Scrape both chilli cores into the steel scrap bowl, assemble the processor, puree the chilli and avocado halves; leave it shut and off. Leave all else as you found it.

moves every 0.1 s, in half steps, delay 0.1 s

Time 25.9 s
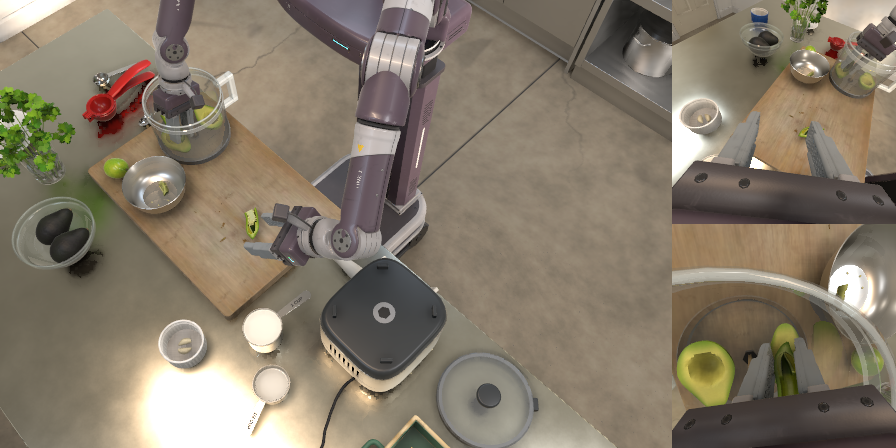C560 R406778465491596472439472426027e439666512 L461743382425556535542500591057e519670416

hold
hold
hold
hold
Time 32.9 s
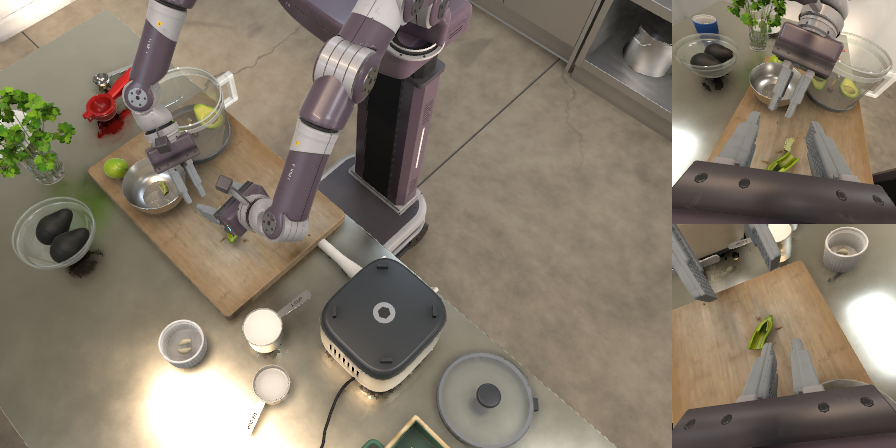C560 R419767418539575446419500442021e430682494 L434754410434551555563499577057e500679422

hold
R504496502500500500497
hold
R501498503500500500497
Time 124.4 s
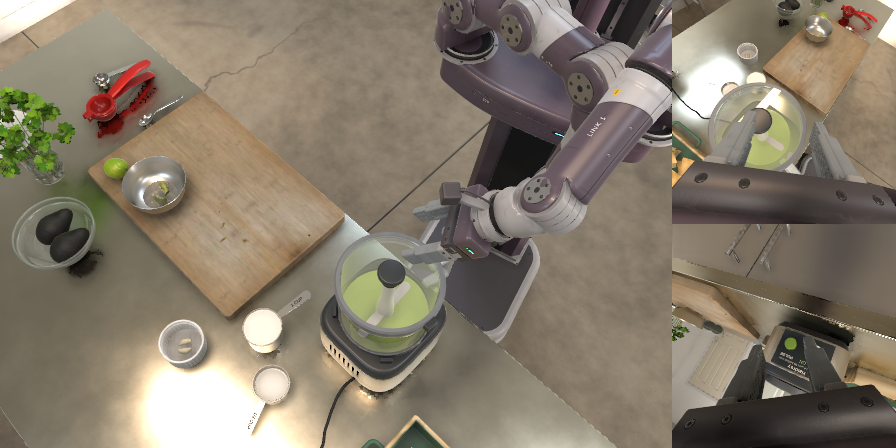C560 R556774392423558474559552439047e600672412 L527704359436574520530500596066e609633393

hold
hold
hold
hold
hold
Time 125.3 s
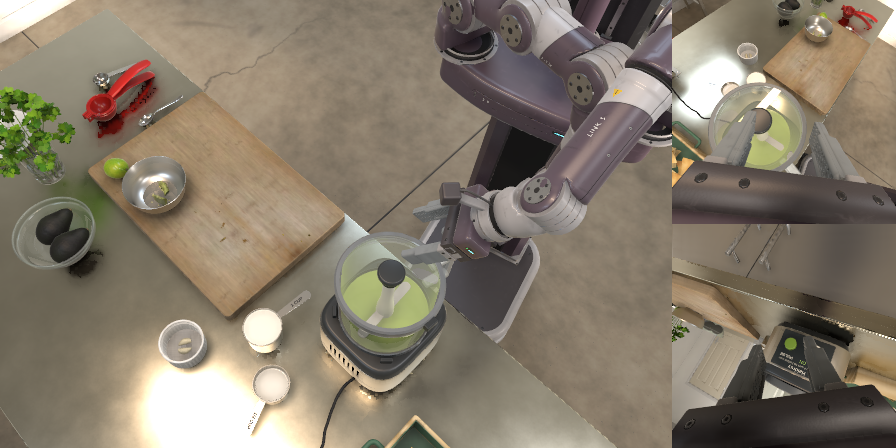C560 R556774392422558475559553439047e600672412 L527704359436574520530500596066e609633393

hold
hold
hold
hold
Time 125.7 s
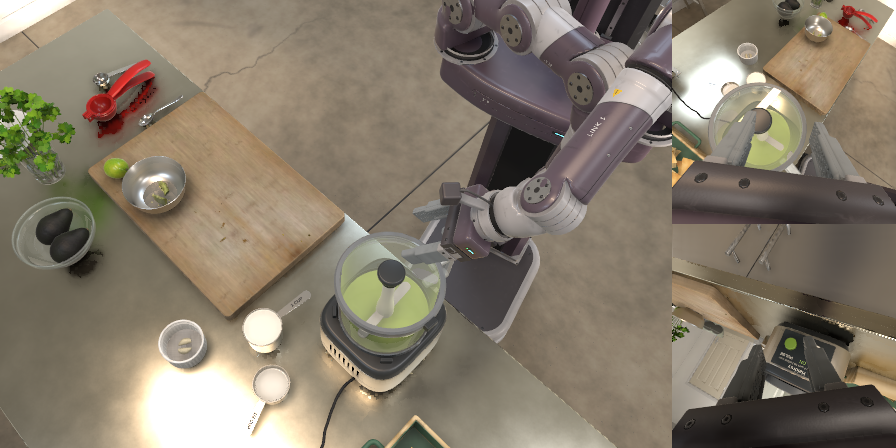C560 R556774392422558475559553439047e600672412 L527704359435574520530500596066e609633393

done
